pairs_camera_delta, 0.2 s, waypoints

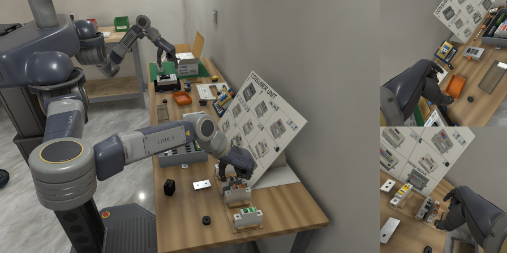R 138 150 721, 4 82 56, 99 -12 10, 39, tips 15 10 124, 15 84 125, 6 43 74, -10 40 66, -21 39 60. L -114 -318 1246, 4 83 56, -96 -11 24, 49, tips 15 -3 124, 15 -91 126, 6 -44 74, -10 -40 66, -21 -39 60. Base. Camera 656, -4 -83 -56

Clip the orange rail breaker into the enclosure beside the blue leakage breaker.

R: position x=+4 y=+18 z=+6 rotation rx=-0.2 ry=+0.1 rz=-0.1 grip=-1 thumb thumb_x=+0 thumb_y=+0 thumb_z=+0 index index_x=+0 index_y=+0 index_z=+0 middle middle_x=+0 middle_y=+0 middle_z=+0 ring ring_x=+0 ring_y=+0 ring_z=+0 little little_x=+0 little_y=+0 little_z=+0 | L: position x=+0 y=+0 z=+0 grip=-1 thumb thumb_x=+0 thumb_y=+0 thumb_z=+0 index index_x=+0 index_y=+0 index_z=+0 middle middle_x=+0 middle_y=+0 middle_z=+0 ring ring_x=+0 ring_y=+0 ring_z=+0 little little_x=+0 little_y=-1 little_z=+0 | base forward=+0 left=+0 turn_left=+0.0
